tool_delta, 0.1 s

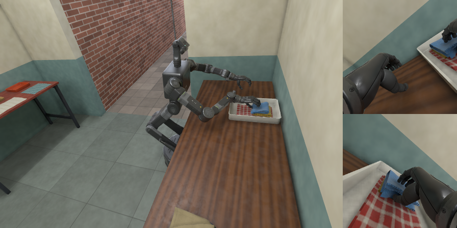R 578 932 1290, 61 78 -15, 74 -63 -24, 40, tips 15 20 124, 21 75 125, 4 75 125, -13 72 122, -28 75 110. L 568 873 1521, 46 87 -20, -82 50 27, 59, tips 15 -10 125, 21 -84 126, 4 -84 126, -13 -84 122, -27 -86 109. Base. Camera 986, -8 58 81, 99 13 0

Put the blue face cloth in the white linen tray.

R500497502502499501498t500501500i500499500m500499500r500499500l500499500 L500500500500500500501t500500500i500500500m500500500r500500500
